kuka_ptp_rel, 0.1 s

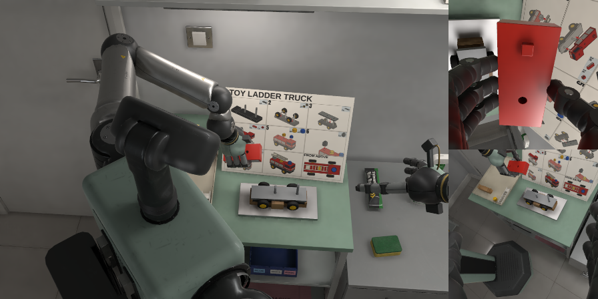R joints 90 49 -68 93 -73 40 159, 549 -107 512, -9 78 -62, 97 -8 -24, 126, tips 0 -75 145, 23 74 147, 0 74 147, -23 74 147. L joints 88 69 -111 125 -63 -38 10, 473 353 203, 40 15 -91, 57 74 37, 47, tips 0 33 145, 23 -31 146, 0 -31 146, -23 -31 147. Torso joints 908. Base. Camera -109 -486 1443, 34 54 -77, 83 -56 -3

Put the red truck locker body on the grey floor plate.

R: PTP_REL {A1 -0.02, A2 0.04, A3 0.06, A4 0.14, A5 0.03, A6 -0.04, A7 0.11}
L: PTP_REL {A1 -0.22, A2 -5.08, A3 1.53, A4 -5.81, A5 -2.08, A6 7.67, A7 1.07}
L: GRIP(31.8)
